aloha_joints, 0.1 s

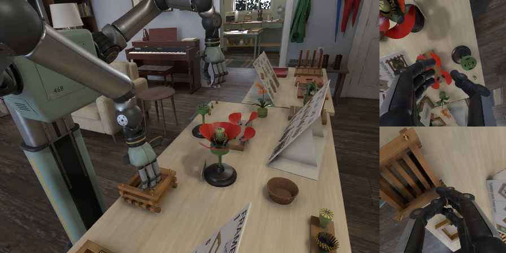R joints 115 9 -130 118 -55 -2 -144, 461 -82 116, 18 -9 -98, 89 -40 20, 0, tips 0 1 143, 23 -4 143, 0 8 146, -23 -6 143. L joints 139 47 -136 98 -79 30 103, 525 365 322, 0 0 -100, -88 47 0, 30, tips 0 25 145, 23 -23 147, 0 -23 147, -23 -23 147. Torso joints 744. Base. Camera 834 -500 607, -40 79 -48, 91 41 -7
[2.423, 0.823, -2.368, 1.715, -1.386, 0.519, 1.800, 0.24, 0.000, 0.025, 0.145, 0.023, -0.023, 0.147, 0.000, -0.023, 0.147, -0.023, -0.023, 0.147, 2.005, 0.164, -2.277, 2.052, -0.959, -0.043, -2.516, 0.00, 0.000, 0.001, 0.143, 0.023, -0.004, 0.143, 0.000, 0.008, 0.146, -0.023, -0.006, 0.143, 0.744, 0.000, 0.000, 0.000]

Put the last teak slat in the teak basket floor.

[2.423, 0.823, -2.368, 1.715, -1.386, 0.519, 1.800, 0.25, 0.000, 0.025, 0.145, 0.023, -0.023, 0.147, 0.000, -0.024, 0.147, -0.023, -0.022, 0.147, 2.003, 0.166, -2.279, 2.049, -0.958, -0.044, -2.521, 0.00, 0.000, 0.007, 0.140, 0.023, -0.004, 0.143, 0.000, -0.005, 0.141, -0.023, -0.007, 0.143, 0.744, 0.000, 0.000, 0.000]
